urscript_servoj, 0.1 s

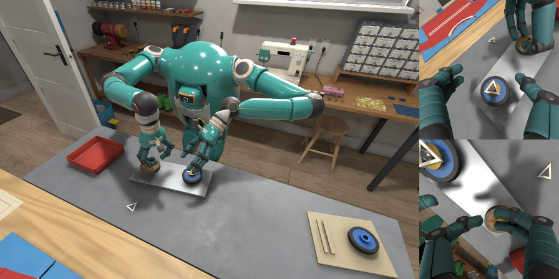R joints 105 23 -62 66 85 -100 99, 532 42 91, 0 0 -100, 83 -56 0, 16, tips 0 -18 130, 12 15 130, -12 15 130. L joints 65 79 -43 131 -125 53 -68, 518 157 120, 66 -41 -63, -70 -65 -31, 93, tips 0 56 145, 12 -54 146, -12 -54 146. Torso joints 446. Base. Camera 945 386 617, -72 -26 -64, -34 94 1
servoj([1.8337, 0.3973, -1.0874, 1.1605, 1.4808, -1.7438, 1.7322]) # right
rq_move(222) # right
set_thumb([0.000, -0.018, 0.130]) # right
set_index([0.012, 0.015, 0.130]) # right
set_middle([-0.012, 0.015, 0.130]) # right
servoj([1.1389, 1.3749, -0.7526, 2.2944, -2.1840, 0.9314, -1.1830]) # left
rq_move(68) # left
set_thumb([0.000, 0.056, 0.145]) # left
set_index([0.012, -0.054, 0.146]) # left
set_middle([-0.012, -0.054, 0.146]) # left
set_torso([0.446])
set_base([0.000, 0.000, 0.0000])

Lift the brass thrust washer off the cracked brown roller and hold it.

servoj([1.8196, 0.4231, -1.0835, 1.1881, 1.4807, -1.7465, 1.7313]) # right
rq_move(179) # right
set_thumb([0.000, -0.028, 0.130]) # right
set_index([0.012, 0.027, 0.131]) # right
set_middle([-0.012, 0.027, 0.131]) # right
servoj([1.1372, 1.3738, -0.7539, 2.2935, -2.1857, 0.9307, -1.1832]) # left
set_index([0.012, -0.054, 0.147]) # left
set_middle([-0.012, -0.054, 0.147]) # left
